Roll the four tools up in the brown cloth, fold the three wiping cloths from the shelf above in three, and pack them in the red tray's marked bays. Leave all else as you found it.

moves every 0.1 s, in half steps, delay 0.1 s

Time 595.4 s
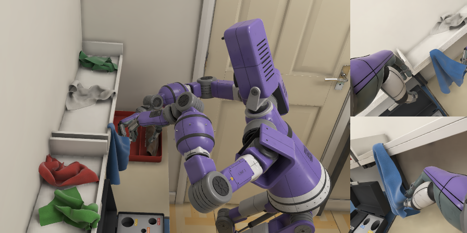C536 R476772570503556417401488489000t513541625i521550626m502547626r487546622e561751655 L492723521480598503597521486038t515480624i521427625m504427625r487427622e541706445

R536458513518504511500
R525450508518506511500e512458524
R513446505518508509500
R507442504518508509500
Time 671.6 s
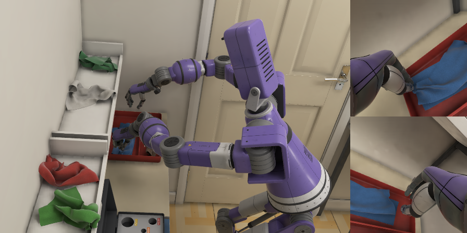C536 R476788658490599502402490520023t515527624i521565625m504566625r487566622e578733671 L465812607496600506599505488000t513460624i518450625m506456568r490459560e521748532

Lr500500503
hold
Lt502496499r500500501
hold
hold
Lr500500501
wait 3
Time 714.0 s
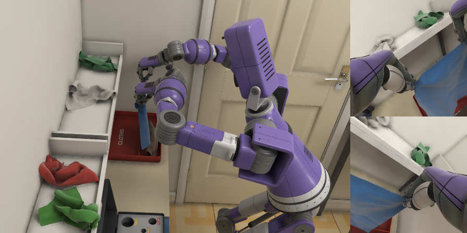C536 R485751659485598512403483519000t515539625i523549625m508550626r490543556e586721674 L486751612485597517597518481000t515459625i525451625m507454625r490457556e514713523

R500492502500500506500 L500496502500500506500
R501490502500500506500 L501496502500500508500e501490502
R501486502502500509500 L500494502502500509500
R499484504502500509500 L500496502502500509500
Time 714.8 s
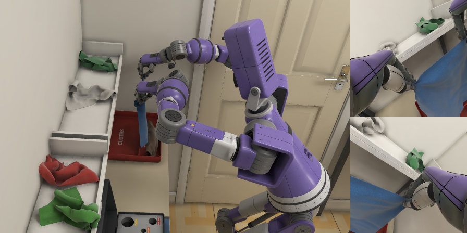C536 R485746660476596513405474518000t515539625i523549625m508550626r490543556e589721675 L486749612476595519594528482000t515459625i525451625m507454625r490457556e514711523

R498492501502500509500 L496500499502500509500
R496496501501500511500 L494502499502500509500
R494500500501500511500 L494504500502500509500
R494502500501500511500 L494504500502500509500
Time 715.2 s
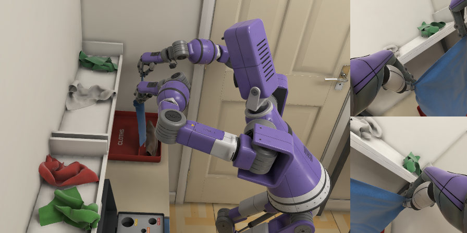C536 R484744660470594515407467517000t515539625i523549625m508550626r490543556e591722676 L485749612469593520592534482000t515459625i525451625m507454625r490457556e514712523

R492504500501500511500 L494504500501500511500
R492504500501500511500 L494502500501500511500
R494504499501500511500 L494504500502500509500
R494506499502500509500 L494506499502500509500
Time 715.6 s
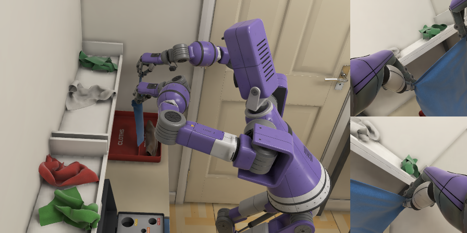C536 R482745660463591516410460517000t515539625i523549625m508549626r490543556e592723676 L483749613463590521590541483000t515459625i525451625m507454625r490457556e514713522

R496512501502500509500 L496514499502500507500
R498518500 L500520500501500504500e500508502
R502526500501500504500 L502524500501500504500e500508502
R502526500e508500502 L502524500e500510502
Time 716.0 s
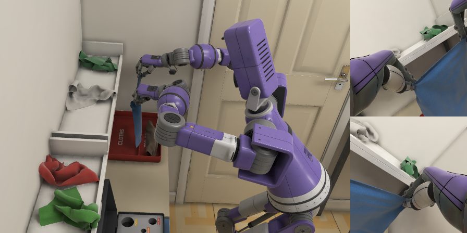C536 R481747660458589517412455517000t515539625i523549625m508549626r490543556e593724676 L482752612459588522588545483000t515459625i525451625m507454625r490457556e513714522

R502524500 L502522499e500510502
R500518500500500502500 L502520499
R502516500 L502514500
R502512500 L502510500
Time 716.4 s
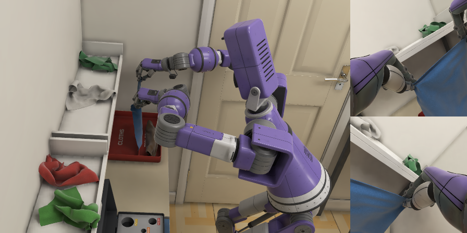C536 R481751660456588517413454517000t515539625i523549625m508549626r490543556e594724676 L483756612458588522587546483000t515459625i525451625m507454625r490457556e513716523

L500504500
hold
hold
hold
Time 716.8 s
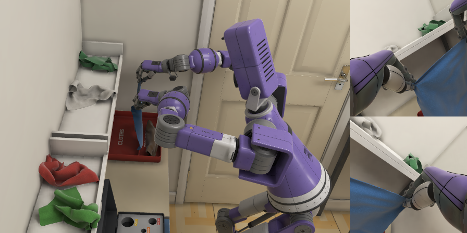C536 R482753660456588517413453517000t515539625i523549625m508549626r490543556e595725676 L483757612458588523587546483000t515459625i525451625m507454625r490457556e513717523

hold
hold
hold
hold
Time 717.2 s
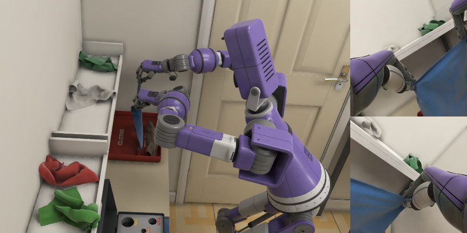C536 R482753660456588517413454517000t515539625i523549625m508549626r490543556e595725676 L483757612458588522587546483000t515459625i525451625m507454625r490457556e513717523

hold
hold
R500496500 L500496500500500502500
R498492500 L498490500
R498484500 L498484500
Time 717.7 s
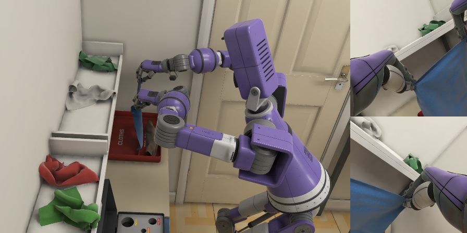C536 R482753660456588517413454517000t515539625i523549625m508549626r490543556e594725676 L483757612457587522587547483000t515459625i525451625m507454625r490457556e513717523

R496478499 L496480499
R496474501502500500500 L496476499
R496476501 L496474499
R492476500501502502500 L492476500
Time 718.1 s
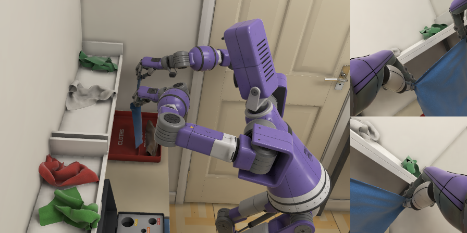C536 R481748660456588517413453516000t515539625i523549625m508549626r490543556e594724676 L482753612457587522587547483000t515459625i525451625m507454625r490457556e513715522

R486478498 L485480500501498502500
R480486499 L478490498
R475496500501500502500 L476496498501500504500e500494494
R473502499501500504500 L473502499
